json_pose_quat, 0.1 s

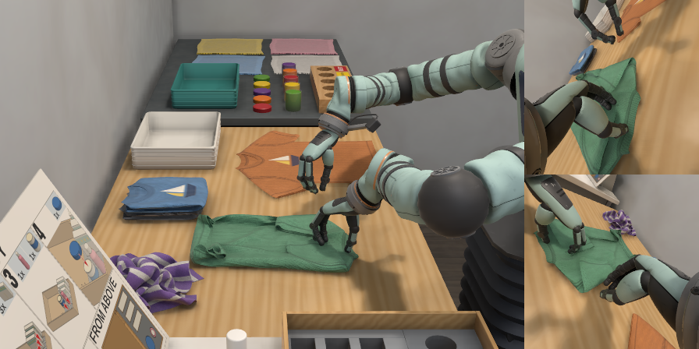R 497 -120 67, -7 12 -99, 87 50 0, 7, tips 12 29 105, 18 49 105, 3 49 105. L 472 20 14, 3 -2 -100, -82 57 -4, 39, tips 13 -13 104, 18 -65 105, 3 -65 105. Base. Camera 610 1195 662, 0 -92 -40, -100 0 0
{"right": {"position": [0.497, -0.120, 0.067], "rotation": [0.061, -0.499, -0.864, -0.034], "gripper": 0.007, "thumb": [0.012, 0.029, 0.105], "index": [0.018, 0.049, 0.105], "middle": [0.003, 0.049, 0.105]}, "left": {"position": [0.472, 0.020, 0.014], "rotation": [0.010, -0.463, 0.886, -0.017], "gripper": 0.039, "thumb": [0.013, -0.013, 0.104], "index": [0.018, -0.065, 0.105], "middle": [0.003, -0.065, 0.105]}, "base": [0.000, 0.000, 0.000]}

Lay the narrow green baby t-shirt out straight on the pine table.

{"right": {"position": [0.498, -0.120, 0.067], "gripper": 0.008, "index": [0.018, 0.050, 0.105]}, "left": {"position": [0.475, 0.017, 0.013], "rotation": [0.008, -0.463, 0.886, -0.016], "gripper": 0.048, "thumb": [0.013, -0.010, 0.104], "index": [0.018, -0.071, 0.105], "middle": [0.003, -0.071, 0.105]}}
